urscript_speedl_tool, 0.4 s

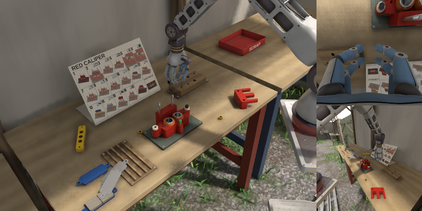R 53 771 1206, 0 100 0, -78 -1 -63, 25, tips 18 -21 146, 18 21 146, -18 21 146, -18 -20 146. Base. Camera 1752, -3 61 79, 100 5 0

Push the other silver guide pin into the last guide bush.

speedl(in_tool([-0.232, -0.090, 0.008, 0.02, 0.00, -0.54]), a=5)
rq_move(204)
set_thumb([0.000, 0.000, 0.000])
set_index([0.000, 0.000, 0.000])
set_middle([0.000, 0.000, 0.000])
set_ring([0.000, 0.000, 0.000])
set_base([0.000, 0.000, 0.000])
